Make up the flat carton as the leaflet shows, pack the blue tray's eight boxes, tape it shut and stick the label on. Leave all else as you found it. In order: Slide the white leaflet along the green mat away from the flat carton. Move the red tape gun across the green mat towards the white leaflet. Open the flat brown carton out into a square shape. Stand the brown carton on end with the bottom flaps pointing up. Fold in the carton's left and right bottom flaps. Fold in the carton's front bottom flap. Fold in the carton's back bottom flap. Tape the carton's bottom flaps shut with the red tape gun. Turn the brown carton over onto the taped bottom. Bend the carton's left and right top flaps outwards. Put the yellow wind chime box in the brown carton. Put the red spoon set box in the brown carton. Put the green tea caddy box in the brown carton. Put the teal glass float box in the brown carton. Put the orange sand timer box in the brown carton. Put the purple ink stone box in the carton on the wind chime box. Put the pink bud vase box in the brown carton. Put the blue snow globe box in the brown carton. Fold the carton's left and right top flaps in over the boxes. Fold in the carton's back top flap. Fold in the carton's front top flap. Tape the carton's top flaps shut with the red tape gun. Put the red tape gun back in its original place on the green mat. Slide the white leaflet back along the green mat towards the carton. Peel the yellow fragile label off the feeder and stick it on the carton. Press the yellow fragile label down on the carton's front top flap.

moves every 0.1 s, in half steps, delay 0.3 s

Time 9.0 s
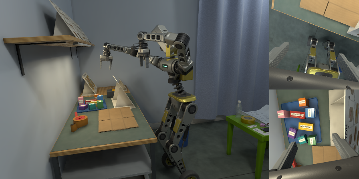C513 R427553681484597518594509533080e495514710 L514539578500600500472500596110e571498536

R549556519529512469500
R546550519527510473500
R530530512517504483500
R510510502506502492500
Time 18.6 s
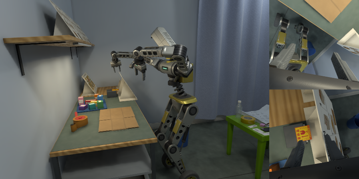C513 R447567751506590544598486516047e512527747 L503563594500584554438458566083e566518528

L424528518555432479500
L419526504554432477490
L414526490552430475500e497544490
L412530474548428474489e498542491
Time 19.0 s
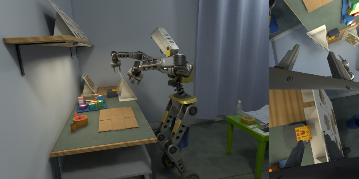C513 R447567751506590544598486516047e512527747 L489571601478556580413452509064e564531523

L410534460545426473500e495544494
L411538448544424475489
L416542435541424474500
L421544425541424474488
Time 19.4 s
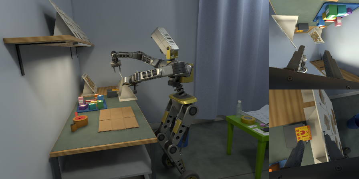C513 R447567751506590544598486516047e512527747 L471577597445534576416476451043e563540521

L427546417541422474500
L436548413539422476489
L446546412539422476500
L456546412539422476492
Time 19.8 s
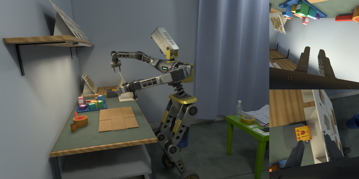C513 R447567751506590544598486516047e512527747 L454586582416528546455510411020e561551521

L467544418541424477500
L476542424541424477500
L488538435544426475500
L500536449547428475500
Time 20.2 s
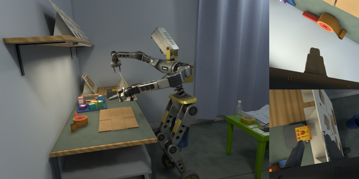C513 R447567751506590544598486516047e512527747 L445596563407536505511541409000e556558524

L509536464550432472500
L518536480553436470500
L524534498556440467500
L531536513559446465500
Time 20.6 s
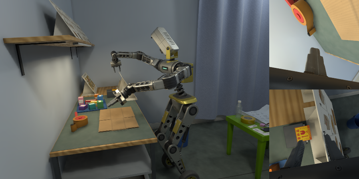C513 R447567751506590544598486516047e512527747 L445604552422557475560560447000e549560529

L538536531562454462500
L540532540562462462500
L525518531541476477500
hold
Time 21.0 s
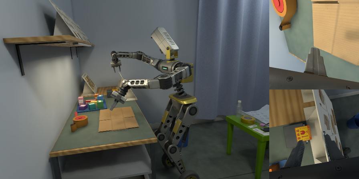C513 R447567751506590544598486516047e512527747 L451612554450584480586552502000e543561534

L503502503502500499500
hold
B499500501
L499500498500500500500 B495500508
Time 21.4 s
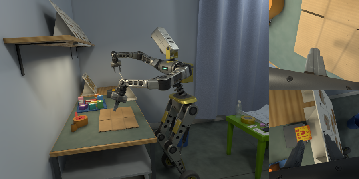C513 R447567751506590544598486516047e512527747 L454614558460591491589541520000e542562535

B488500520
R502498499 L502498499 B480499535
L503498498 B472499549
R500498497 B466498560
B462498568
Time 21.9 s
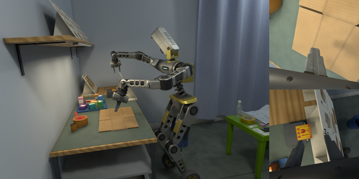C513 R446568747504590544597486520047e511527744 L460614554461591489588540523000e553562534

R499500498 L502500499 B459497573
L502500499 B458497574
R500500500 B458497572
B461498568
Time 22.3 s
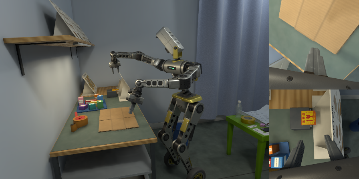C513 R444567724496590544592486537047e508527733 L493614537463591483583541539000e590562534

B466498560
L498500501 B473498549
R499502502 B480499536
L496500501 B488500522
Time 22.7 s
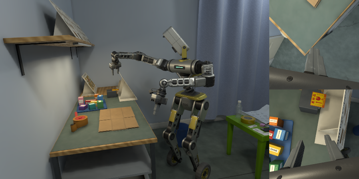C513 R447567699487590542582486555047e508527721 L535614526468591475573541555000e628562543

R498500502 B497500510
R498500502 L496502501 B508500508
B519500517
R497502496 B530501530
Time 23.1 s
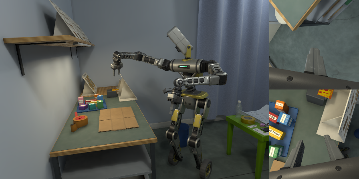C513 R450567688483590541577486563047e508527717 L553614524470591472567541562000e641562549

L501504496 B541502542
R499500494 B550502551
L502502498 B558503558
R500502496 B563504563
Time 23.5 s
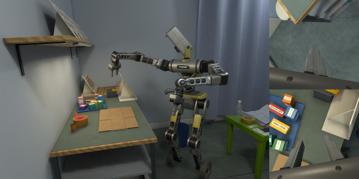C513 R444567675481590540573486566047e501527707 L555614516472591471564541565000e641562544

B566504567
B567504569
B566504568
B563504564
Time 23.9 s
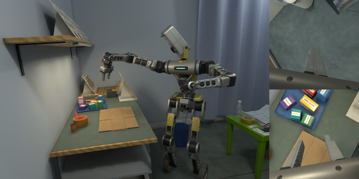C513 R429567618474590536560486579047e477527654 L568614484478591466551541576000e649562526

B558504559
B552503552
B543502544
R499498504 B533501533
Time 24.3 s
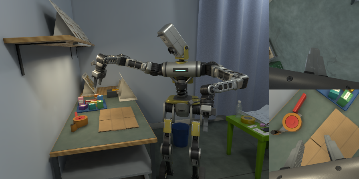C513 R425567558468590530543486589047e466527604 L588614455485591462535541585000e659562512

L499498502 B521500522
R500498506 B510500510
R499500506 L497498503
hold
